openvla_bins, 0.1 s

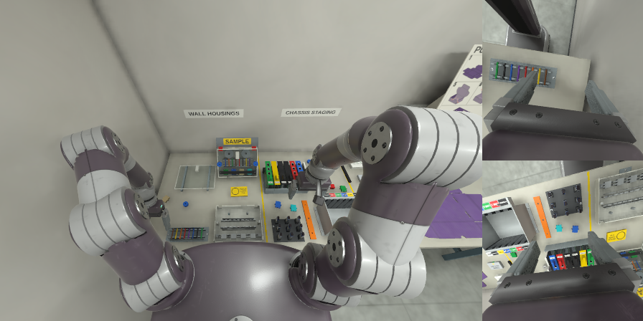R 237 129 652, 0 62 78, -100 0 0, 94. L -357 274 723, 1 90 44, -100 0 1, 94. Base. Head 0 52. Camera 846, 0 -62 -78

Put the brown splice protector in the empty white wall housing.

128 128 128 128 128 128 255 132 131 132 128 128 128 146 128 128 128 128 128
